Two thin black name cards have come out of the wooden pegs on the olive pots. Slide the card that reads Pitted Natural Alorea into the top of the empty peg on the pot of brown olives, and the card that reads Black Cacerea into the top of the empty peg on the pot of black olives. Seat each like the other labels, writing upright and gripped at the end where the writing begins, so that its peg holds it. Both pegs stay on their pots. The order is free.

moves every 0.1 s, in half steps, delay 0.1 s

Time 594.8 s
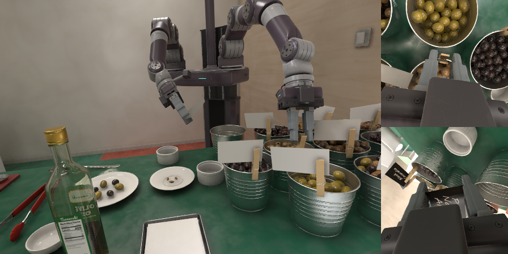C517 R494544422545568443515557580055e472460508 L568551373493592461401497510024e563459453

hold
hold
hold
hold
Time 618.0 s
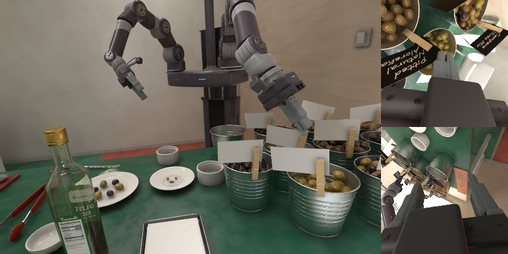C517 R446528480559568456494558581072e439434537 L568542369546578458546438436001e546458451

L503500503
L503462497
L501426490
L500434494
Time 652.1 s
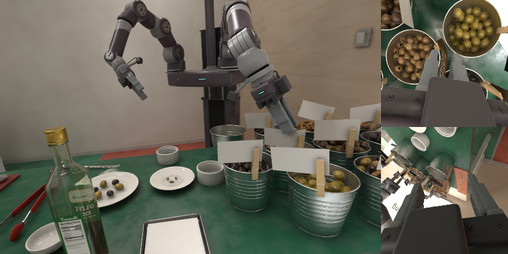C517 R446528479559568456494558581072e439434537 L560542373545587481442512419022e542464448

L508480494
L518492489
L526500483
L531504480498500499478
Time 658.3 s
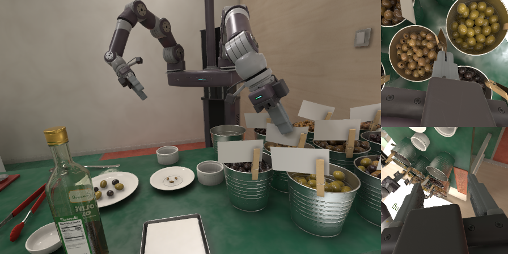C517 R446528479559568456494558581072e439434537 L560545375546588485443516419001e541467447

L500500503
L500502503
L500502503
hold
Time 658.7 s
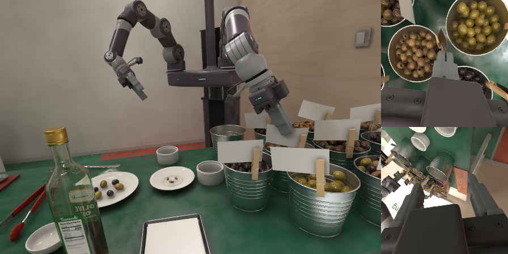C517 R446528479559568456494558581072e439434537 L560546375546588485443516419001e541468447

hold
hold
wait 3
L499498504500500500521
hold
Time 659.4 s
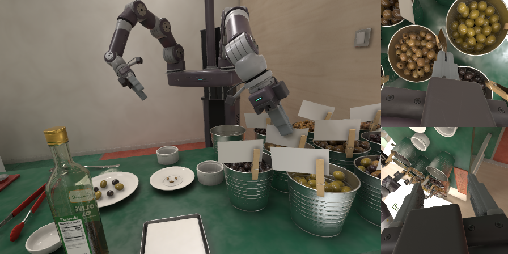C517 R446528479559568456494558581072e439434537 L560546375546588485443516419001e541468446

hold
hold
hold
hold
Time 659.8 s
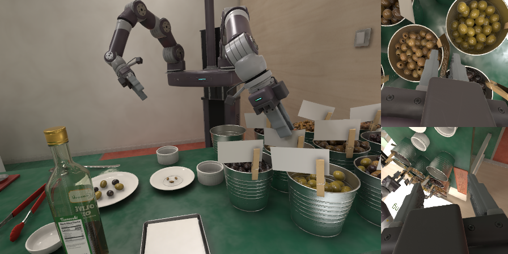C517 R446528479559568456494558581072e439434537 L559546375546588486443516419022e541468446

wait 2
L500482500
L500466497
L501460496
L501464496
L509478492
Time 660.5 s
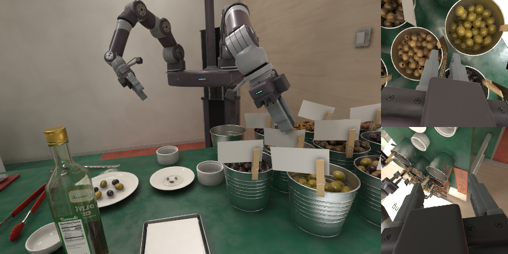C517 R446528479559568456494558581072e439434537 L560541374546588485443516419022e541466447

L518494486
L527502481
L533506478498500499478
L526508483
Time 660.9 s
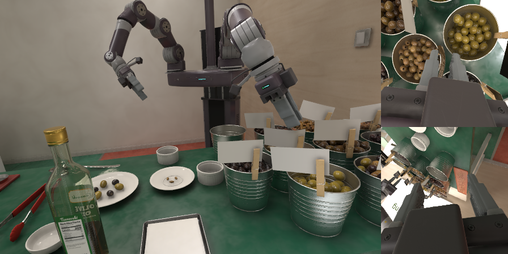C517 R446528479559568456494558581072e439434537 L563538370546588486444516419022e543471445

L517508493
L507504501
hold
hold
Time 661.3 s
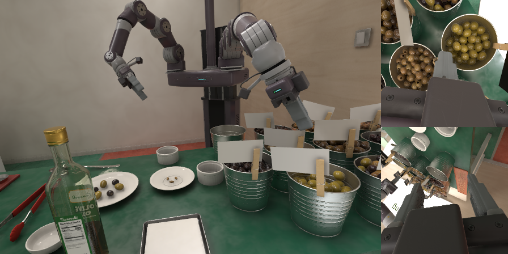C517 R446528479559568456493558581072e439434537 L567541367546587485444516419000e545478444

hold
L499500504
L499502504
L499502504
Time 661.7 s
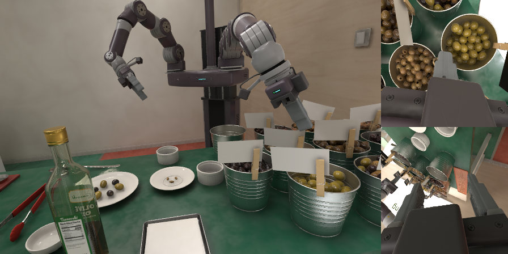C517 R446528479559568456494558581072e439434537 L567541367547587485444516419000e545478444

L499502504
hold
hold
hold
hold
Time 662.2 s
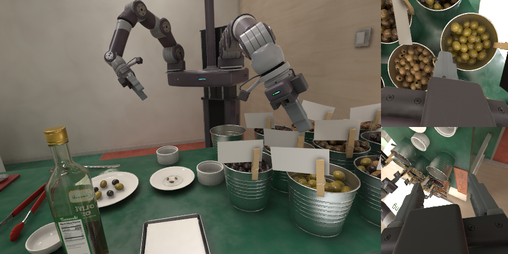C517 R446528479559568456494558581072e439434537 L567542367547587485444516419000e545479444

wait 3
L502452504
L505412504
L502428504499500502500
L499474507
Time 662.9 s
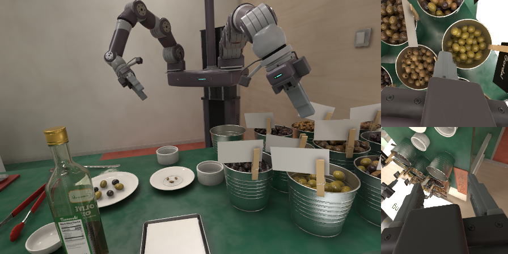C517 R446528479559568456493558581072e439434537 L567531367546587485443516419000e545473444

hold
L500498503
hold
hold
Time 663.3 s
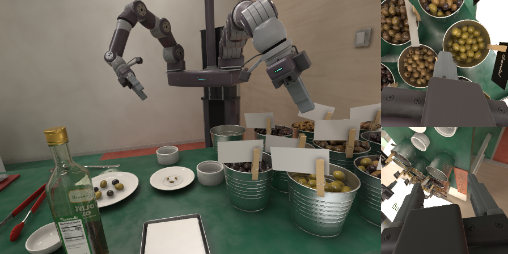C517 R446528479559568456494558581072e439434537 L567530367546587485443516419000e545471445

hold
hold
hold
hold
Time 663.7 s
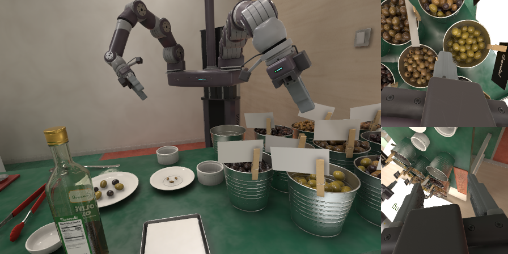C517 R446528479559568456494558581072e439434537 L567530368546587485443516419000e545471445

L502500504
L505516507
L509536511
L514548512
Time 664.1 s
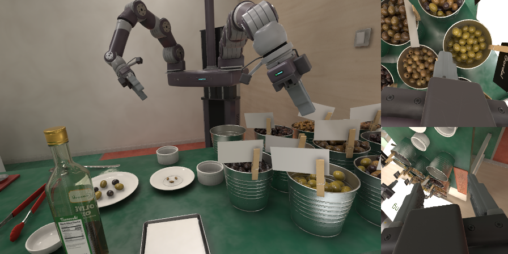C517 R446528479559568456494558581072e439434537 L568533368546587485443516419000e545471445

L514552512
L508542509
L503528508
L501514508
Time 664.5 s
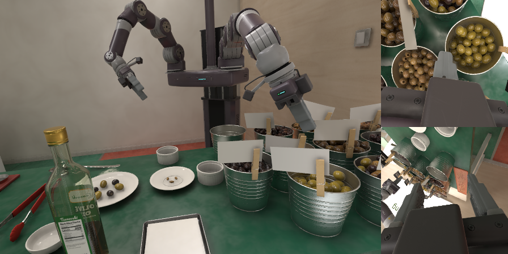C517 R446528479559568456493558581072e439434537 L570543369546587485443516419000e547473445

hold
hold
hold
hold
L500500503
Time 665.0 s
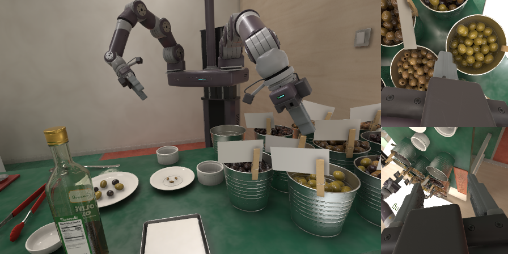C517 R446528479559568456494558581072e439434537 L570544370546587485443516419000e547473445

hold
hold
L499498504
L499498504
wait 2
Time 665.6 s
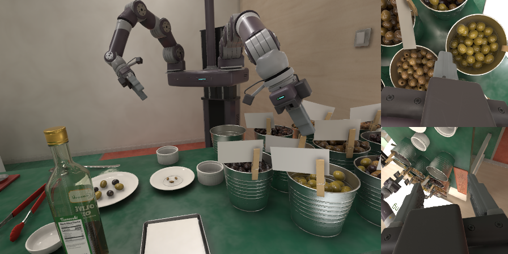C517 R446528479559568456494558581072e439434537 L570545370546587485443516419000e547474445

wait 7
L500498503
L499500504
hold
hold
L502498504
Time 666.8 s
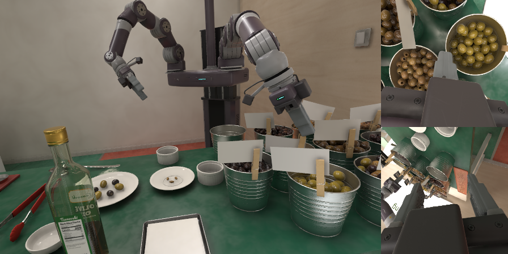C517 R446528479559568456494558581072e439434537 L570545370546587485443516419000e547474445

hold
hold
hold
hold
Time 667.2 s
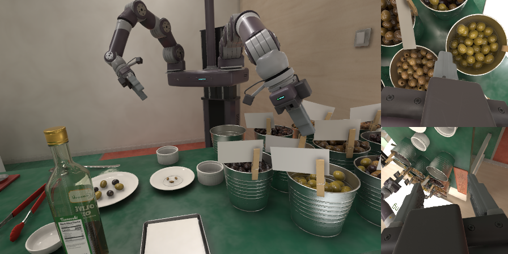C517 R446528479559568456494558581072e439434537 L570545370546587485443516419000e547474445

hold
L499500504
hold
hold
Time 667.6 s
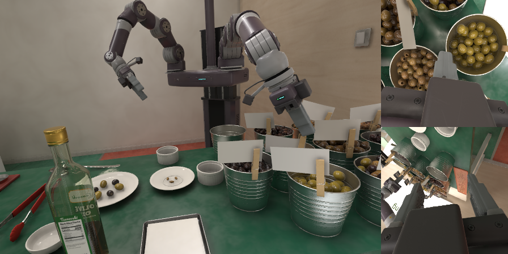C517 R446528479559568456494558581072e439434537 L570545370546587485443516419000e547474445

hold
hold
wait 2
L502502504
hold
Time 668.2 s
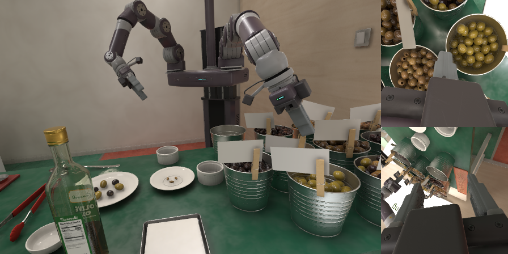C517 R446528479559568456494558581072e439434537 L570545370546587485443516419000e547474445

hold
hold
hold
hold
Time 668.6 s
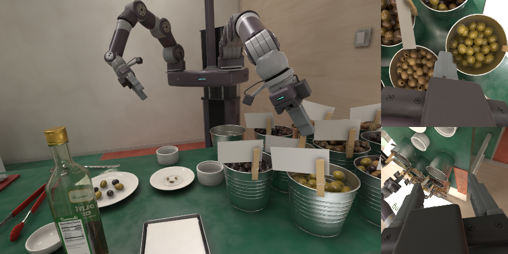C517 R446528479559568456494558581072e439434537 L570545370546587485443516419000e547474445

hold
hold
hold
hold
hold
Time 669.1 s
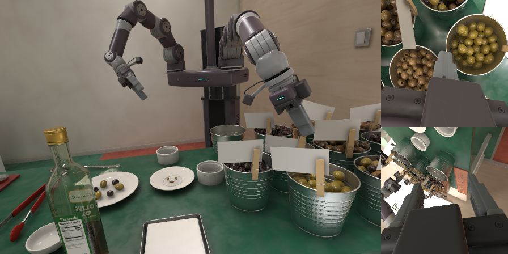C517 R446528479559568456494558581072e439434537 L570545370546587485443516419000e547474445

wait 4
L500504506
hold
hold
hold
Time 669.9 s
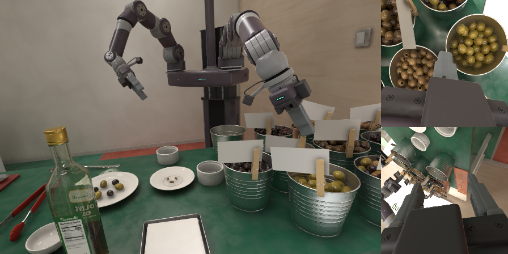C517 R446528479559568456494558581072e439434537 L570545370546587485443516419000e547474445

hold
hold
hold
hold
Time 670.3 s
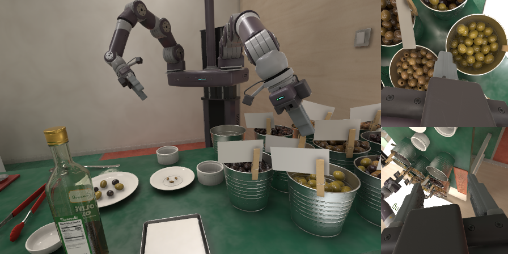C517 R446528479559568456494558581072e439434537 L570545370546587485443516419000e547474445

L502506504
hold
hold
hold
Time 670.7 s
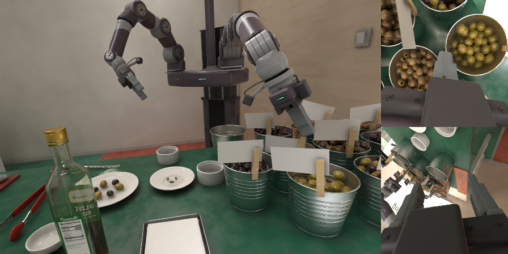C517 R446528479559568456494558581072e439434537 L570545370546587484443516419000e547474445

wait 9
L500506506
hold
hold
hold
hold
hold
hold
L500508506
hold
hold
hold
hold
hold
hold
L502504504
L502500504
L502498504
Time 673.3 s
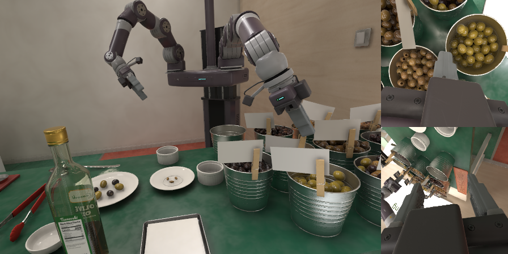C517 R446528480559568456494558581072e439434537 L570545370546587484443516419000e547474445

L500492503
L500480503
L496472502500500500522
L477480511498502499500
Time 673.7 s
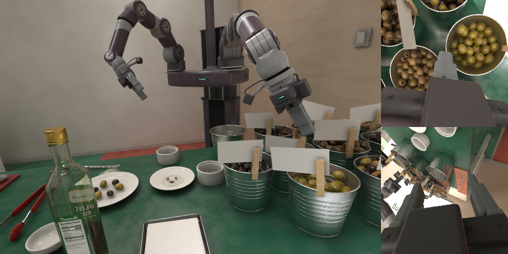C517 R446528479559568456494558581072e439434537 L570544370546587485443516419000e547473445

L457494521497504497500
L449506527497504495500
L455518527497504495500
L473532522
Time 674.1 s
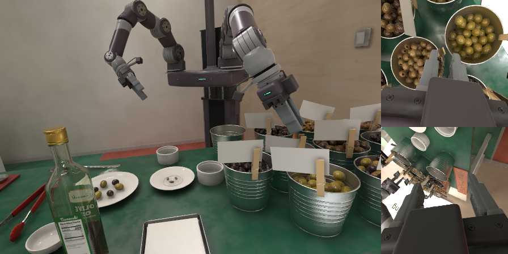C517 R446528479559568456494558581072e439434537 L563543373548586483442516420022e542467447

L492542515
L501538511
L503528508
hold
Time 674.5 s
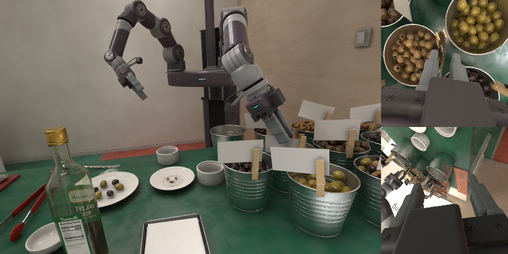C517 R446528479559568456493558581072e439434537 L559551376549585482441516421022e540469447

hold
L500498503
hold
L500498503500500500478
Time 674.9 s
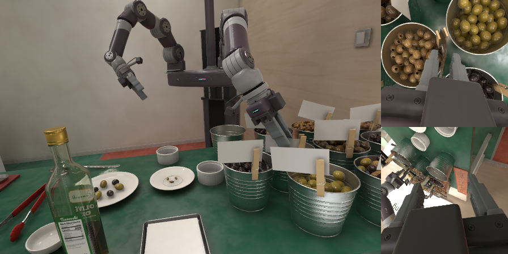C517 R446528479559568456494558581072e439434537 L560553376548586482441516421022e540470447

hold
hold
hold
hold
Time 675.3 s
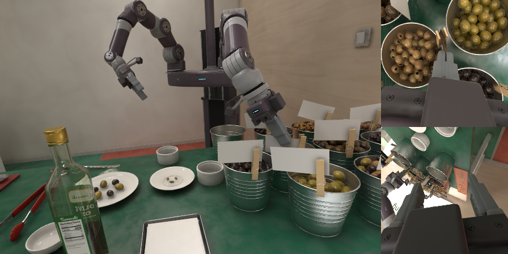C517 R446528479559568456494558581072e439434537 L560553376548586482441516421001e540470447

L500492503
L499488502500500503500
L500486500
L502486501502500501500
L502486501502500501500
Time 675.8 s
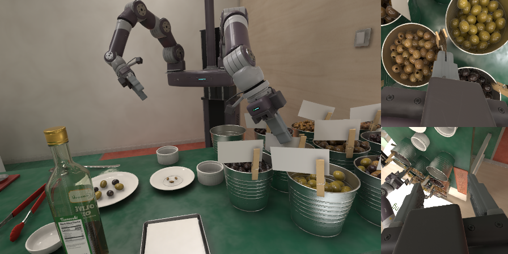C517 R446528479559568456494558581072e439434537 L560551376547586482441516421001e540469447

L500486500502500501500
L500484500503500503500
L500486503
L500490503
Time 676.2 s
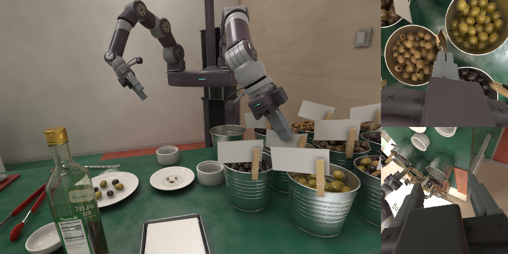C517 R446528479559568456494558581072e439434537 L560549375546587483441516421001e541468447

hold
hold
hold
hold
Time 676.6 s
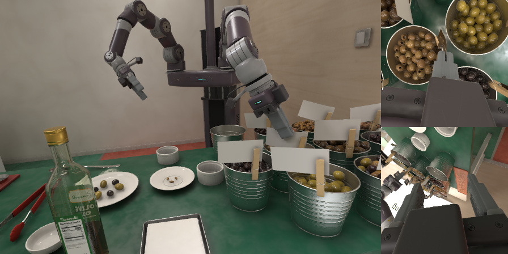C517 R446528479559568456494558581072e439434537 L560548375546587484441516421001e541468447

L500496503500502500500
L500494503
L502492501503504500500
L503496503
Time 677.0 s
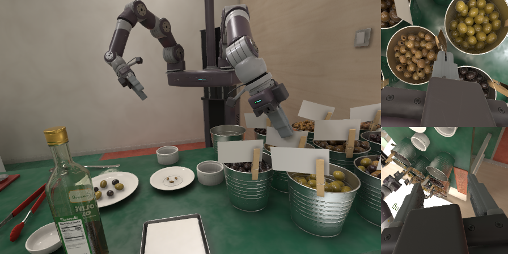C517 R446528479559568456494558581072e439434537 L560547375545587483440516422001e541467447

L503494503501502498500
hold
L500496503
hold
